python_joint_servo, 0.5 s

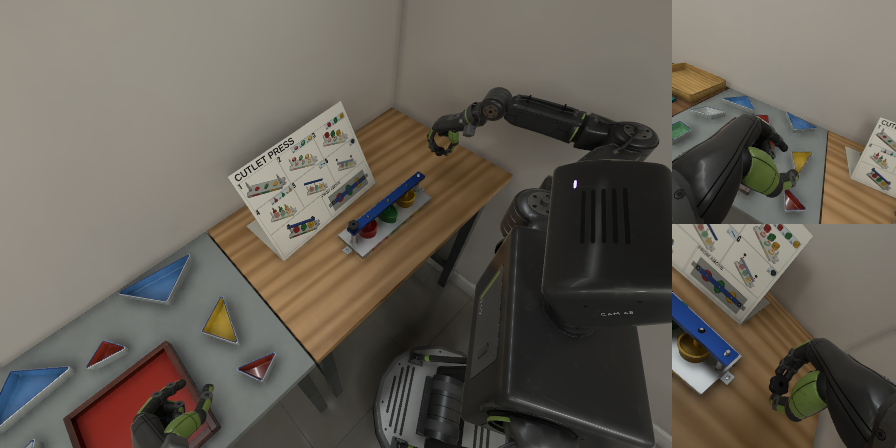R joints 89 129 -90 113 89 -51 3, 241 -594 140, 2 0 -100, 95 -31 2, 24, tips 15 25 124, 24 64 125, 6 64 125, -10 43 56, -22 42 51. L joints 74 72 -50 105 95 -55 59, 522 254 323, 14 -75 -64, -98 -18 -1, 18, tips 15 -24 124, 15 -70 126, 7 -44 74, -10 -40 66, -21 -39 59. Torso joints 456. Base. Camera 245 258 886, 24 -53 -81, -94 -32 -6
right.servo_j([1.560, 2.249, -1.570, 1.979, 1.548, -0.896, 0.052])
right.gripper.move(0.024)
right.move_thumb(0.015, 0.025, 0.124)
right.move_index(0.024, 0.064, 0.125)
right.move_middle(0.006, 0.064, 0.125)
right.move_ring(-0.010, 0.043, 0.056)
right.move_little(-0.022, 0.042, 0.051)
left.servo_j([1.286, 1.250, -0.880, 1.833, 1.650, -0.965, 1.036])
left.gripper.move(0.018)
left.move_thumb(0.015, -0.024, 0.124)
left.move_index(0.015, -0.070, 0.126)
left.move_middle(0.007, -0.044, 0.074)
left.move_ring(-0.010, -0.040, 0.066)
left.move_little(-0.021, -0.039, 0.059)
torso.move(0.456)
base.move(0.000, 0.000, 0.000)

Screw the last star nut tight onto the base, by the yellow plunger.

right.servo_j([1.601, 2.180, -1.576, 1.969, 1.764, -0.958, -0.323])
right.gripper.move(0.010)
right.move_thumb(0.015, 0.035, 0.122)
right.move_index(0.023, 0.060, 0.124)
right.move_middle(0.006, 0.058, 0.123)
right.move_ring(-0.010, 0.043, 0.055)
right.move_little(-0.021, 0.042, 0.051)
left.servo_j([1.287, 1.250, -0.879, 1.833, 1.650, -0.966, 1.036])
left.gripper.move(0.017)
left.move_thumb(0.016, -0.025, 0.124)
left.move_index(0.016, -0.070, 0.126)
left.move_middle(0.007, -0.044, 0.075)
left.move_little(-0.022, -0.040, 0.059)
